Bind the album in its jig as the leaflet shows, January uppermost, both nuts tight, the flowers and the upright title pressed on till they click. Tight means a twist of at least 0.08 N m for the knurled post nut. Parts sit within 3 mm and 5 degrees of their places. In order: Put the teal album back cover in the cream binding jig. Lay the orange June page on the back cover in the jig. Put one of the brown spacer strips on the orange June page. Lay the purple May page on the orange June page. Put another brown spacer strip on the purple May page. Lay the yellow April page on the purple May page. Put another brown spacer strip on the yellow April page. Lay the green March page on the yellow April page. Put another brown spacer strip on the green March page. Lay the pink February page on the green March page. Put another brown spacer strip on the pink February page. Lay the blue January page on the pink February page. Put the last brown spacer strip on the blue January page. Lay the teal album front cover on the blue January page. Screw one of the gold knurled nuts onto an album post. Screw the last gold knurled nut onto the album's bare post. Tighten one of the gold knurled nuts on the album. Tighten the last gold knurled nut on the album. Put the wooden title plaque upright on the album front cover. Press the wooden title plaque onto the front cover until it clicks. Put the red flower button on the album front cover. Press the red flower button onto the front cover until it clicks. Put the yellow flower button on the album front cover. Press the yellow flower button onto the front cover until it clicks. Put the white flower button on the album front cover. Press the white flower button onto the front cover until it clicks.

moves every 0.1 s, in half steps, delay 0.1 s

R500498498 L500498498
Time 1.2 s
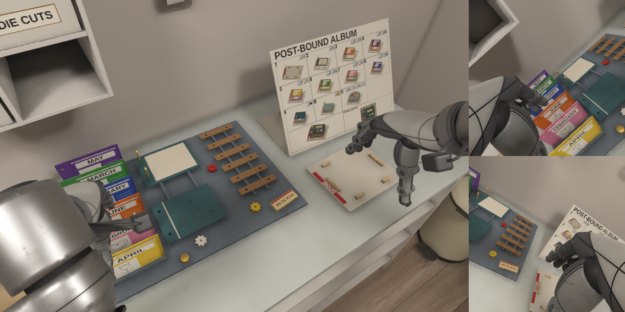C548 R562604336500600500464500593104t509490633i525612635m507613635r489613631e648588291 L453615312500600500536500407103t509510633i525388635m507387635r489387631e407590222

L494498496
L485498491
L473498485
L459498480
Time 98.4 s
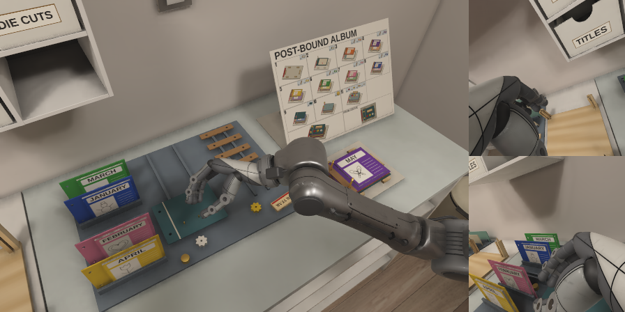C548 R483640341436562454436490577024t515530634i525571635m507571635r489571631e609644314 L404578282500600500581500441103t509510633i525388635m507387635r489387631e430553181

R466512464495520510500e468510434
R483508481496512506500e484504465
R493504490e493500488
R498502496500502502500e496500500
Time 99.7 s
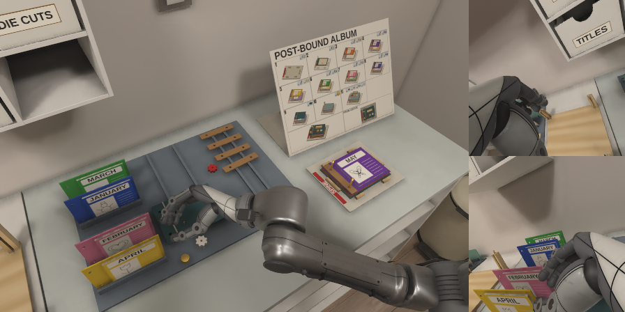C548 R471645332424553463451489586024t515530634i525571635m507571635r489571631e602647300 L404578282500600500581500441103t509510633i525388635m507387635r489387631e430553181

R479516487e487498515
R477516485e485498517
R477516485e485498517
R477516485e485498517
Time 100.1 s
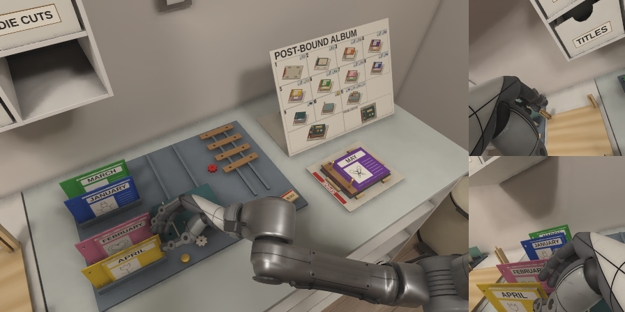C548 R466649329424553463451490586024t515530634i525571635m507571635r489571631e600646303 L404578281500600500581500441103t509510633i525388635m507387635r489387631e430553181

R479514487e483498517
R485510491e487498515
R492506494e491498513
Re494500508
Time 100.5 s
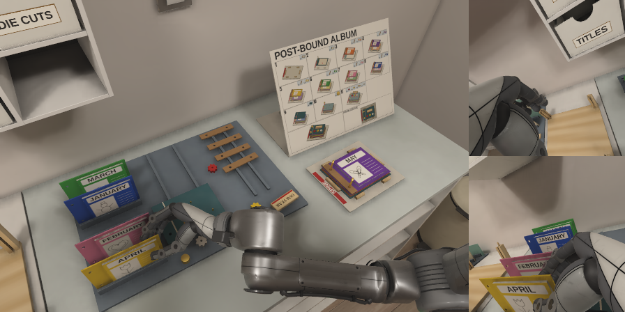C548 R461652326424553463451489586024t515530634i525571635m507571635r489571631e597646306 L404578282500600500581500441103t509510633i525388635m507387635r489387631e430553181

hold
hold
R502498500t500502500i500499500m500498500r500499500
Rt501505500i500496500m500495500r500495500
Rm500495500
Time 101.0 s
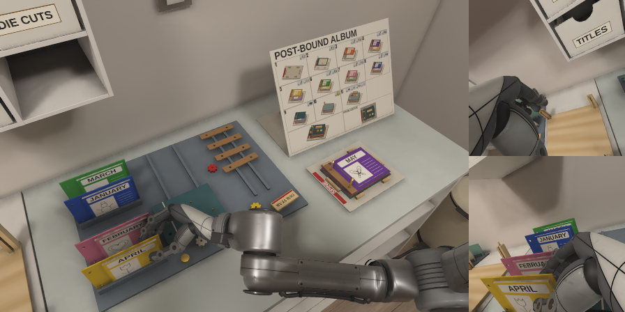C548 R461652326424553463451489586022t515531634i525570635m507570635r489571631e597646306 L404578281500600500581500441103t509510633i525388635m507387635r489387631e430553181

Rt501505500i500496500m500495500r500495500
Rt501504500i500496500m500495500r500495500
Rt501504500i500496500m500495500r500495500
Rt501504500i500495500m500495500r500495500
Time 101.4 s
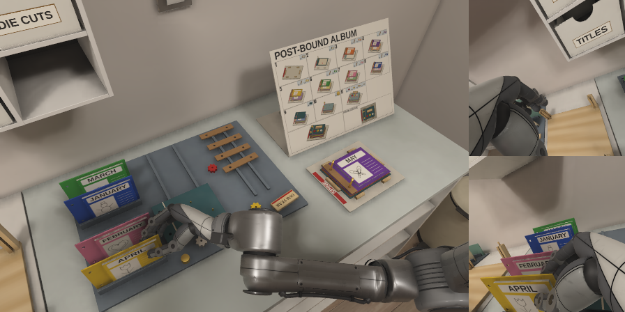C548 R461652326424553463451489586010t516538634i525565635m507563636r489564631e597646306 L404578282500600500581500441103t509510633i525388635m507387635r489387631e430553181

Rt501504500i500495500m500495500r500495500
Rt501504500i500495500m500494500r500495500
Rt500501500i500499500m500498499r500495500
Rt502516494i498492497m499495497r500497499
Rt504532485i497484492m499491494r500495498
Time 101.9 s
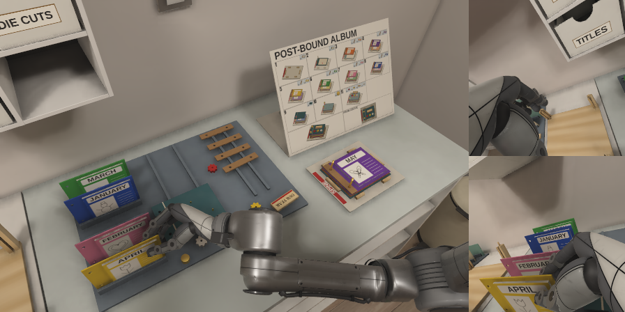C548 R461652326424553463451489586004t517540635i525560636m507559636r489558632e597646306 L404578282500600500581500441103t509510633i525388635m507387635r489387631e430553181

Rt506541477i496478489m499487493r500493497
R504494502t505539478r500493497
R508486502t505539478i496478489m499486493e503496520
R510478503t505539478i497477489e505494526
R514470505t505539478r501492497e505496524
